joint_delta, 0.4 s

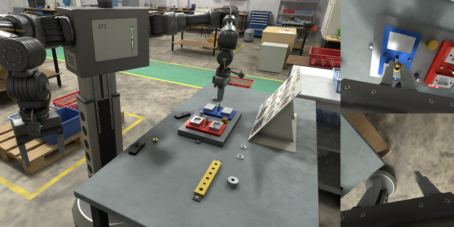R joints 111 59 -119 111 -76 5 -38, 459 -430 1002, 1 0 -100, -5 -100 0, 80. L joints 106 59 -121 120 -71 -1 -10, 422 398 961, 0 0 -100, 37 -93 0, 16. Torso joints 793. Base. Camera 1114 -541 1422, -68 59 -44, 65 76 3

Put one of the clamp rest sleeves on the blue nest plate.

L486499498494510489495484 B500500500
